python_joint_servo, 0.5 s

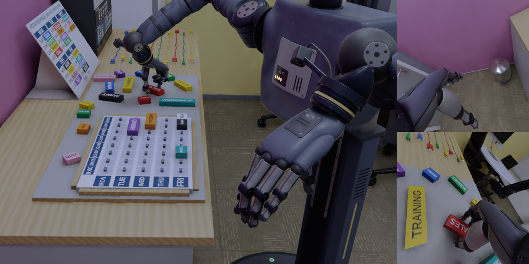R joints 52 104 -85 99 -103 90 -24, 189 -654 30, 0 0 -100, -92 -39 0, 28, tips 15 17 124, 15 77 125, 6 43 74, -10 40 66, -21 39 59. L joints 80 86 -54 126 81 -82 39, 440 360 276, 0 0 -100, -100 0 0, 96, tips 15 12 123, 21 -106 124, 4 -106 125, -13 -107 122, -28 -104 102. Torso joints 653. Base. Camera 790 743 638, -44 -77 -46, -88 48 3
right.servo_j([0.908, 1.821, -1.488, 1.726, -1.792, 1.571, -0.426])
right.gripper.move(0.028)
right.move_thumb(0.015, 0.017, 0.124)
right.move_index(0.015, 0.077, 0.125)
right.move_middle(0.006, 0.043, 0.074)
right.move_ring(-0.010, 0.040, 0.066)
right.move_little(-0.021, 0.039, 0.059)
left.servo_j([1.388, 1.509, -0.950, 2.198, 1.412, -1.432, 0.685])
left.gripper.move(0.096)
left.move_thumb(0.015, 0.012, 0.123)
left.move_index(0.021, -0.106, 0.124)
left.move_middle(0.004, -0.106, 0.125)
left.move_ring(-0.013, -0.107, 0.122)
left.move_little(-0.028, -0.104, 0.102)
torso.move(0.653)
base.move(0.000, 0.000, 0.000)

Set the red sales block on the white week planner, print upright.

right.gripper.move(0.000)
right.move_thumb(0.016, 0.038, 0.121)
right.move_index(0.017, 0.056, 0.122)
right.move_middle(0.006, 0.043, 0.071)
right.move_ring(-0.010, 0.040, 0.063)
right.move_little(-0.021, 0.039, 0.057)
